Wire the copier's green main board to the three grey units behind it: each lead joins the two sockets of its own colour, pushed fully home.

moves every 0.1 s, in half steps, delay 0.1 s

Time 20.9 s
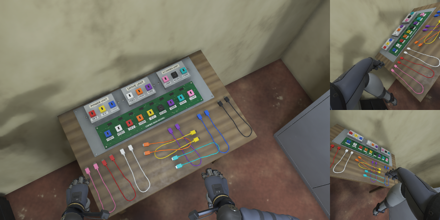C569 R545796286500600500486500599096t515488623i521606624m504606625r487607622l472604602e624775247 L433812281500600500514500401096t515512623i521394624m504394625r487393622l472396602e385802208

hold
Lm500502500
Li498500500m500519499r500511501l500502501
Li496500500m500544485r500542494l502524507
Li495500500m501555462r502563467l506554496
Lm502541456r503551448l507561468
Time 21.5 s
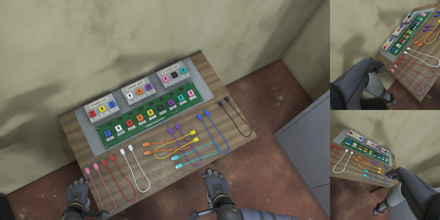C569 R545796286500600500486500599096t515488623i521606624m504606625r487607622l472604602e624775247 L433812281500600500514500401086t515512623i518395624m504428617r487423620l473411608e385802208

Li498500500m502518469l505539455
Lm501504487l501511465
Lm500501494l500499484
Lm500500496r500499495l500499494
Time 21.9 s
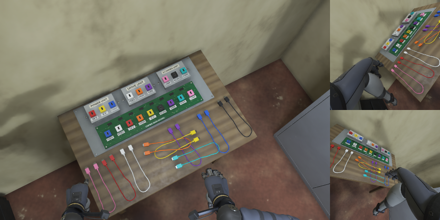C569 R546796286500600500486500599096t515488623i521606624m504606625r487607622l472604602e624775247 L433812281500600500514500401071t515512623i515395624m506456578r490461571l478462564e385802208

Rm500498500 Lm500500497
Ri498500500m500481499r500489501l500498501
Ri496500500m500456485r500458494l502476507
Ri495500500m502445462r502437467l506446496
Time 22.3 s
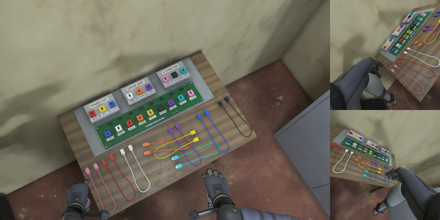C569 R545796286500600500486500599096t515488623i520606624m504594625r487599622l472602603e624775247 L433812281500600500514500401072t515512623i515394624m506456575r490460566l478461560e385802208

Rm502459456r503449447l507439468
Ri498500500m502482469r502477457l505461455
Rl501489465
Rm500499494l500500486
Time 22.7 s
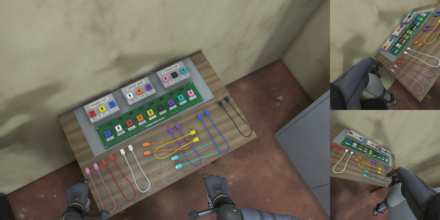C569 R546796286500600500486500599071t515488623i516605624m506544580r490539572l479537570e624775247 L433812281500600500514500401072t515512623i515394624m506456575r490460566l479461560e385802208

Rm500500495r500500498l501500496
Rr500500498l501500498 B500500497
Rr500500498l501500498 B500500487
Rr500500498 B500500474
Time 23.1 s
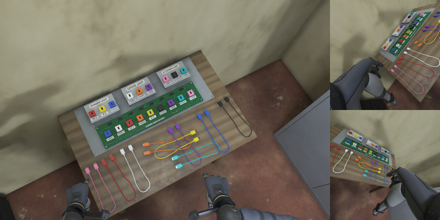C569 R546796286500600500487500599072t515488623i515605624m506543574r490539569l479538562e624775247 L434812282500600500513500401072t515512623i515394624m506456575r490460566l479461560e385802208

R504500500r500500498l500500499 B500500462
L506498501 B500500452
Rl500501499 B500500443
Rr500501499 L502500501 B500500435
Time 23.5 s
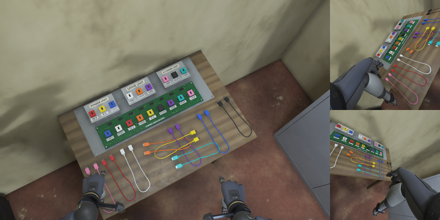C569 R562796281500600500499500600072t515488623i515605624m506543574r490539567l479538561e633775234 L450812291500600500501500400072t515512623i515394624m506456575r490460566l479461560e391802222

R501500498 B500500430
B500500427
B500500425
B500500425
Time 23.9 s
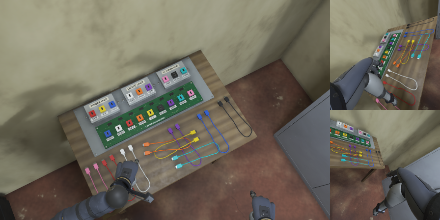C569 R587796268500600500521500598072t515488623i515605624m506543574r490540566l479539560e646775208 L480812302500600500479500402072t515512623i515394624m506456575r490460566l479461560e406802247

B500500428
B500500434
B500500441
B500500449
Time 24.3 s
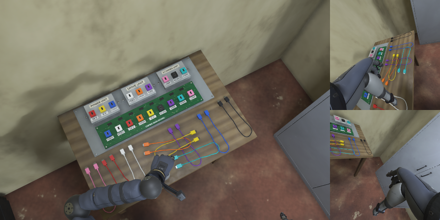C569 R608796250500600500542500591072t515488623i515605624m506543574r490540566l479539560e653775178 L511812306500600500458500409072t515512623i515394624m506456575r490460566l479461560e428802269

B500500459
B500500471
L497500501 B500500483
R497500503 L496500500 B501500494
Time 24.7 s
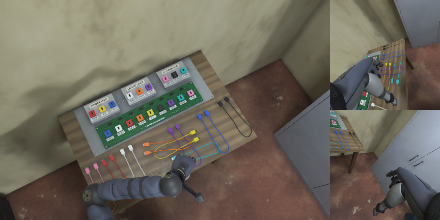C569 R618796239500600500552500586072t515488623i515605624m506543574r490540566l479539560e654775160 L528812306500600500448500414072t515512623i515394624m506456575r490460566l479461560e443802280

L496500500 B507500500
B516500501
B526500501
B535500501
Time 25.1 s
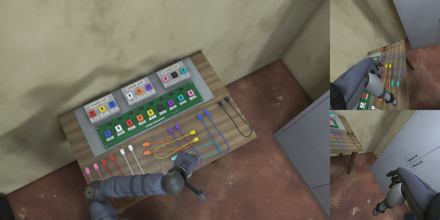C569 R620796242500600500552500585072t515488623i515605624m506543574r490540566l479539560e655775161 L530812309500600500448500415072t515512623i515394624m506456575r490460566l479461560e445802283

R504502506 B543500500
B551500500
B557500500
B561500500
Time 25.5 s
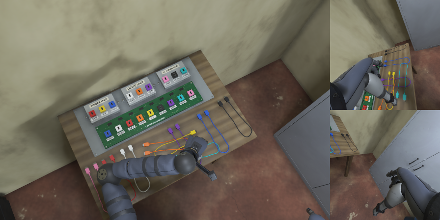C569 R630796260500600500552500585072t515488623i515605624m506543574r490540566l479539560e665775177 L541812327500600500448500415072t515512623i515394624m506456575r490460566l479461560e455802299

B564500500
B567500500
B567500500
B565500500
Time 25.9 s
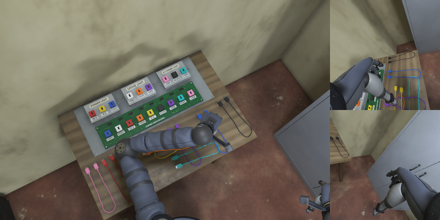C569 R646796285500600500552500585072t515488623i515605624m506543574r490540566l479539560e680775202 L556812352500600500448500415072t515512623i515394624m506456575r490460566l479461560e470802323

B562500500
B558500500
B553500500
B546500500
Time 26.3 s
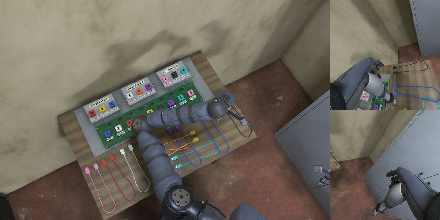C569 R660796308500600500552500585072t515488623i515605624m506543574r490540566l479539560e694775226 L570812376500600500448500415072t515512623i515394624m506456575r490460566l479461560e484802347

B538500500
B529500500
B520500500
B510500500
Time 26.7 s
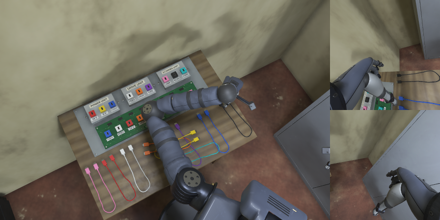C569 R668796322500600500552500585072t515488623i515605624m506543574r490540566l479539560e703775241 L578813389500600499448500415072t515512623i515394624m506456575r490460566l479461560e493802362

B502500502
B499500507
B499500515
B500500523
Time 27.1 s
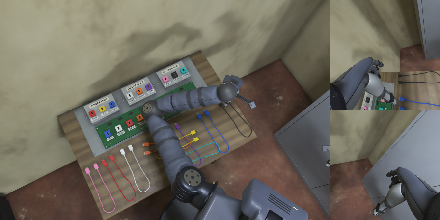C569 R668796324500600500551500586072t515488623i515605624m506543574r490540566l479539560e705775244 L577812390500600500449500414072t515512623i515394624m506456575r490460566l479461560e494802364

L498502504 B500500529
B500500535
B500500541
R498498499 B500500548
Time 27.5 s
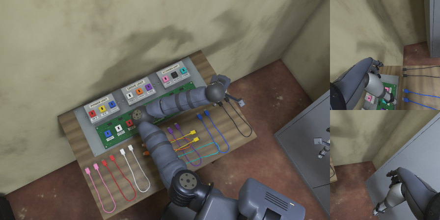C569 R660796334500600500542500591072t515488623i515605624m506543574r490540566l479539560e704775256 L563812390500600500458500409072t515512623i515394624m506456575r490460566l479461560e484802357

R497500501 L498500499 B500500553
L497500501 B500500558
B500500563
L498500499 B500500568
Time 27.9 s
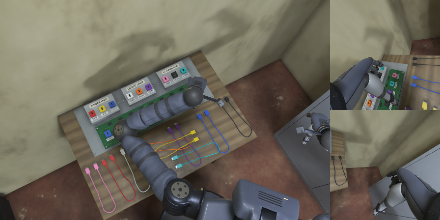C569 R643796348500600500526500596072t515488623i515605624m506543574r490540566l479539560e701775278 L538812388500600500474500404072t515512623i515394624m506456575r490460566l479461560e467802342

B500500571
B500500574
B500500577
B500500580
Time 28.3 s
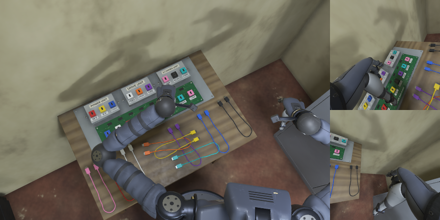C569 R618796363500600500504500600072t515488623i515605624m506543574r490540566l479539560e690775306 L507812378500600500496500400072t515512623i515394624m506456575r490460566l479461560e448802318

R498498499 B500500581
B500500582
B500500583
B500500583
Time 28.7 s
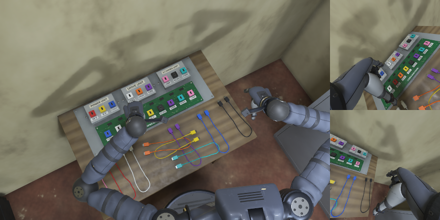C569 R587796372500600500479500598072t515488623i515605624m506543574r490540566l479539560e671775336 L476812359500600500521500402072t515512623i515394624m506456575r490460566l479461560e434802286

B500500581
B500500579
B500500577
B500500575
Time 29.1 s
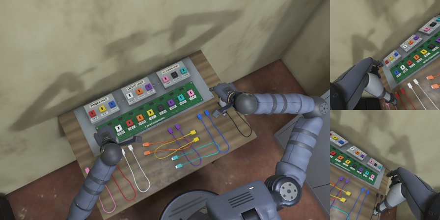C569 R555796373500600500455500590072t515488623i515605624m506543574r490540566l479539560e645775359 L451812333500600500545500411072t515512623i515394624m506456575r490460566l479461560e428802252

B500500571
B500500567
R502500501 B500500563
B500500558
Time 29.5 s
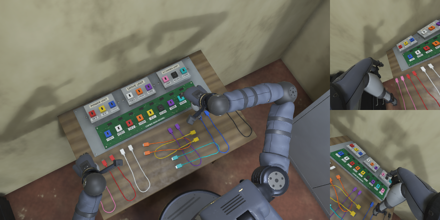C569 R528796368500600500437500578072t515488623i515605624m506543574r490540566l479539560e618775374 L435812306500600500563500422072t515512623i515394624m506456575r490460566l479461560e430802221

B500500552
B500500547
B500500541
R502500501 B500500534
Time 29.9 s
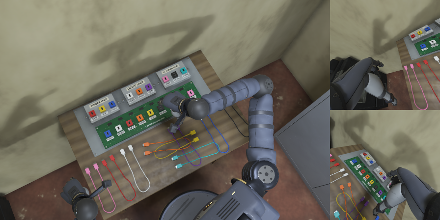C569 R509796360500600500426500567072t515488623i515605624m506543574r490540566l479539560e596775381 L427812284500600500574500433072t515512623i515394624m506456575r490460566l479461560e436802199

B500500528
L501498503 B500500521
R502500501 B500500514
R504500502 L501500503 B500500507
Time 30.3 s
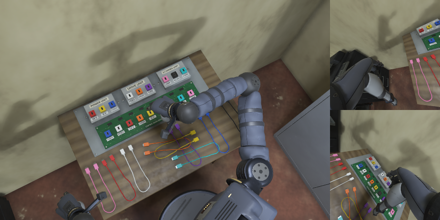C569 R500796355500600500421500561072t515488623i515605624m506543574r490540566l479539560e584775383 L424812273500600500580500439072t515512623i515394624m506456575r490460566l479461560e441802187

hold
hold
hold
hold
R498504499500496500500t500505501i500496501 L501502503500504500500t500495501i500504501
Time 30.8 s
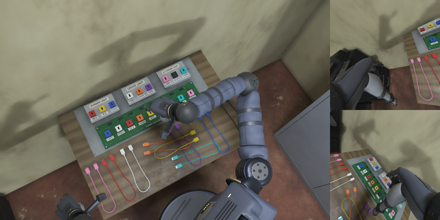C569 R500796355500600500420500560072t515488623i515605624m506543574r490540566l479539560e583775383 L424812272500600500580500440072t515512623i515394624m506456575r490460566l479461560e441802186

R495508498497492501500t500512501i500489501 L503506508501510503500t500488501i500511501
R491516496497484501500t500512501i500488501 L506510516500518504500t500488501i500512501
R487522494497476501500t500513500i500487500 L508514521502526505500t500487500i500513500
R485526493497472503500t500512500i500487500 L510516526503532508500t500488500i500513500
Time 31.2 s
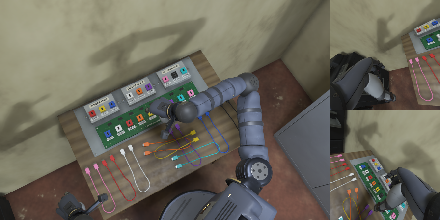C569 R499798355500600499416501555056t515498624i516595625m506543574r490540566l479539560e584777383 L425813274498600500575501434056t515502624i515405625m506456575r490460566l479461560e441802186

R484528493496470505500t500513500i500487500 L511518529502534510500t500487500i500513500
R484530493496470505500t500513500i500487500 L513520530505534509500t500487500i500513500
R484530493496470505500t500511500i500488500 L511518529507534510500t500489500i500512500
R484530493499470506500t500509500i500488500 L510518526506534511500t500490500i500512500
